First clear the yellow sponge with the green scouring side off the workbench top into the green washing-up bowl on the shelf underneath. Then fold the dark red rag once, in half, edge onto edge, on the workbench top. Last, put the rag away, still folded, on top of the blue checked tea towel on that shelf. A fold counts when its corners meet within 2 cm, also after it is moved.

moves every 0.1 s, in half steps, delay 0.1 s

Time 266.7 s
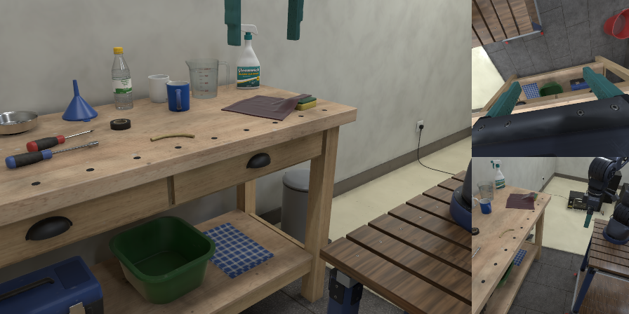C522 R513519407500600500422500437110e631420422

hold
R502502508498504500500
R504508518496508501500
R509518541490518502500
R514530567483528506500
R520540596477540507500
R525550619471550508500
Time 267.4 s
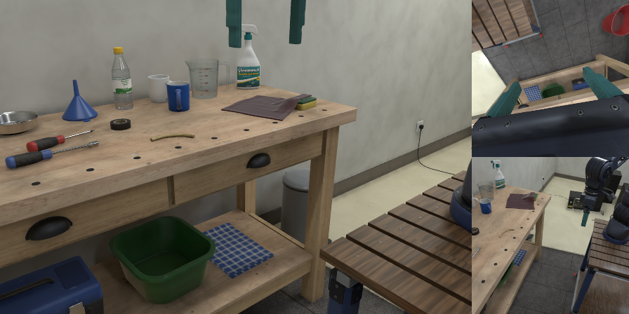C522 R514522414498600494416495446110e633420423

R529556637470556511500
R531558645468560511500
R532558649468562513500
R534558650470564513500
R534558652472564512500
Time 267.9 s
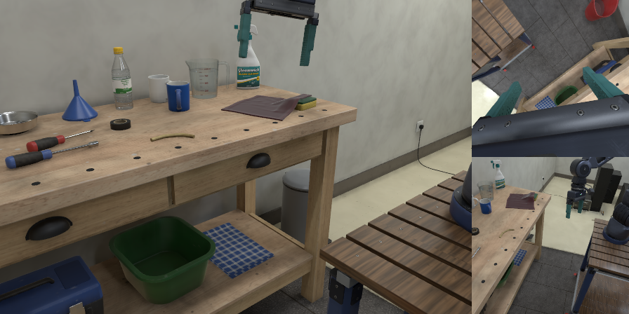C522 R520533440485596476403481484110e637420425

R534558652472564514500
R535558654474564514500
R537556656474566514500
R540556657476566513500
R540556657476566513500
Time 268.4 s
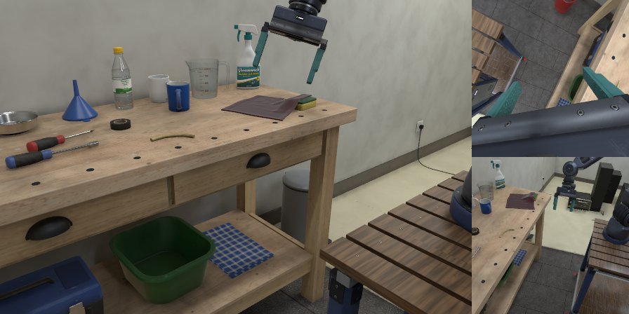C522 R527544470464588469409474530110e630421429

R542554657479566515500
R542554659481568514500
R546554660483568514500
R547554662483568514500e419518560
R549552661483568516500e415524569
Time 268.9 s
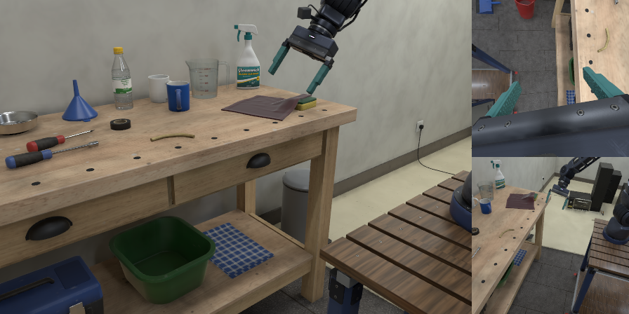C522 R535555501444580478435473571110e616423439

R549552661485568515500
R551552663485568517500
R553552663487568517500
R555552664487570517500
R555550664487570517500
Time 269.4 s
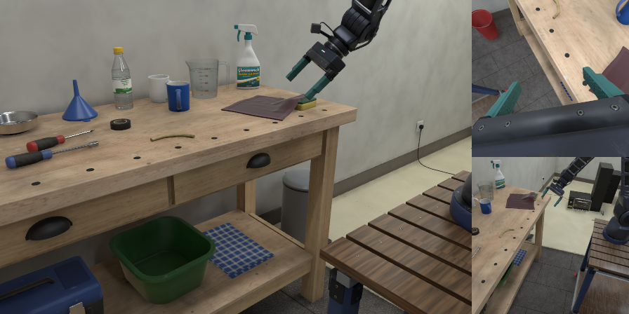C522 R545565533430571499476478595110e601429455

R558550666487570517500e437550597
R560550665488570519500e439554599
R561550663490568519500e444558600
R561548663490568519500e451562598
R561548661490568521500e457564597
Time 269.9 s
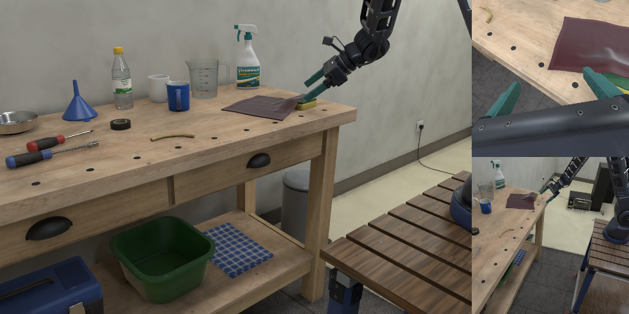C522 R557575565428563527524486596110e589440475

R558548659490568521500e461566594
R553544642492562520500
R543536618493550516500
R532526583497536513500
R520516555498524509500
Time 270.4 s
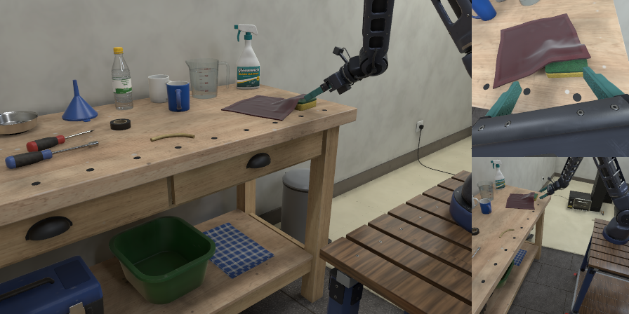C522 R568584593436557552562497579110e584451491

R509508531499514504500
R503504516
hold
hold
hold
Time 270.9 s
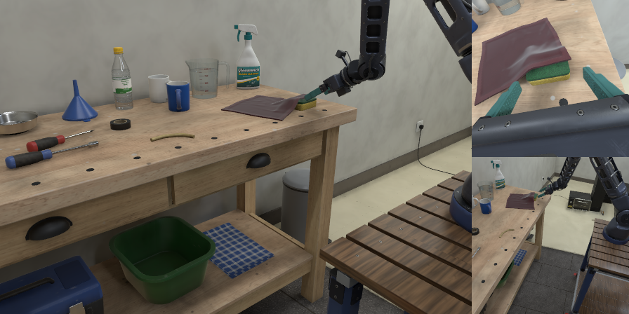C522 R570586598439556556568500573110e583453493

R496506501
R492516502500502500500
R486532503
R480544504500504502500
R477546507
R474538512500504500500
